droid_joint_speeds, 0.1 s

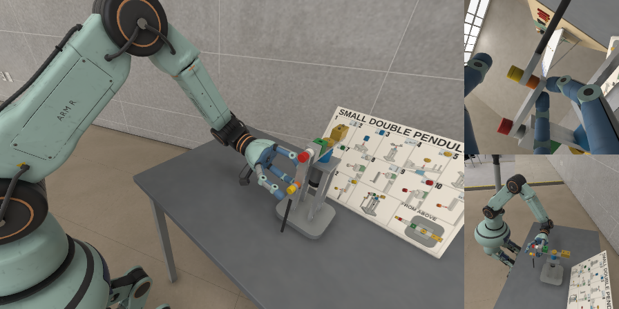R joints 7 30 107 -89 79 57, 437 -311 199, -4 -99 -14, 100 -4 0, 49, tips 0 -71 147, 11 8 147, -11 8 147. Torso joints 183. Base. Camera 38 -462 529, 61 56 -56, 69 -72 4

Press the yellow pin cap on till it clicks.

[-0.06, 0.00, -0.04, 0.05, 0.04, -0.04, 0.65, 0.000, 0.000, 0.000, 0.000, 0.000, 0.000, 0.000, 0.000, 0.000, 0.000, 0.000, 0.000, 0.00]
